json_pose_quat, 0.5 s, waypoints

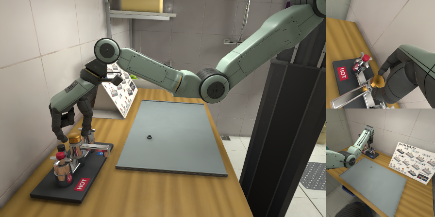R 699 -391 128, 0 0 -100, 98 -21 0, 22, tips 18 28 149, 22 84 150, 8 54 83, -13 50 74. Base. Camera 896 143 456, -67 -62 -41, -69 72 5
{"arm": {"position": [0.699, -0.391, 0.128], "rotation": [0.001, 0.779, 0.627, 0.000], "gripper": 0.022, "thumb": [0.018, 0.028, 0.149], "index": [0.022, 0.084, 0.150], "middle": [0.008, 0.054, 0.083], "ring": [-0.013, 0.050, 0.074]}, "base": [0.000, 0.000, 0.000]}

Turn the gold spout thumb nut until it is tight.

{"arm": {"gripper": 0.000, "thumb": [0.004, 0.044, 0.148], "index": [0.036, 0.067, 0.148], "middle": [0.008, 0.054, 0.082]}}
